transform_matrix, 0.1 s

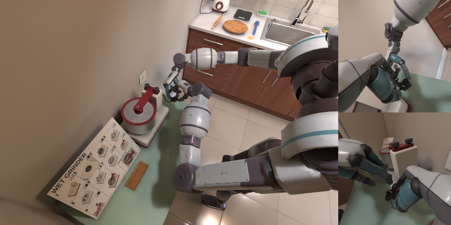R 584 -274 118, -49 46 -74, 68 73 0, 17, tips 21 34 153, 22 89 155, 9 55 78. L 553 -241 174, 36 0 -93, -70 66 -27, 32, tips 21 -22 153, 22 -94 155, 9 -54 93. Base. Camera 384 512 1030, 16 -56 -81, -94 -34 4
right matrix: -0.541 0.682 -0.492 0.584 0.508 0.731 0.456 -0.274 0.671 -0.003 -0.742 0.118; gripper: 0.017; thumb: 0.021 0.034 0.153; index: 0.022 0.089 0.155; middle: 0.009 0.055 0.078
left matrix: -0.619 -0.701 0.355 0.553 -0.750 0.662 -0.001 -0.241 -0.234 -0.267 -0.935 0.174; gripper: 0.032; thumb: 0.021 -0.022 0.153; index: 0.022 -0.094 0.155; middle: 0.009 -0.054 0.093
base: 0.000 0.000 0.000

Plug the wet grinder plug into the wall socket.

right matrix: -0.503 0.713 -0.488 0.581 0.512 0.701 0.497 -0.274 0.696 0.001 -0.718 0.118; gripper: 0.002; thumb: 0.023 0.052 0.148; index: 0.025 0.071 0.151; middle: 0.009 0.055 0.079
left matrix: -0.651 -0.671 0.356 0.551 -0.719 0.695 -0.005 -0.250 -0.244 -0.260 -0.934 0.159; index: 0.022 -0.094 0.154
